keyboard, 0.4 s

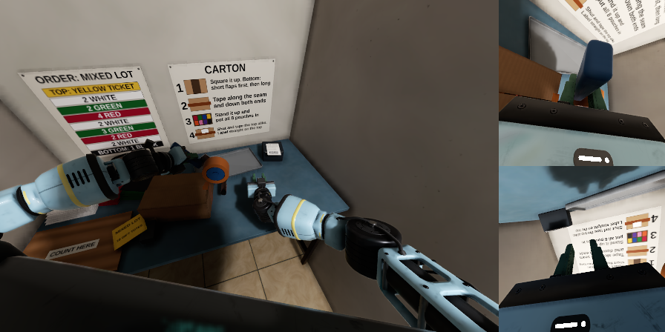R 42 542 543, -6 20 98, -100 1 -6, 30. L -224 407 510, 36 50 79, 78 -63 4, 22. Base. Head 9 41. Camera 649, 0 66 75, 100 0 0

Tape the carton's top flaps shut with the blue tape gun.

R> d1 r19 s7 k1 L> a19 r7 s1 x22
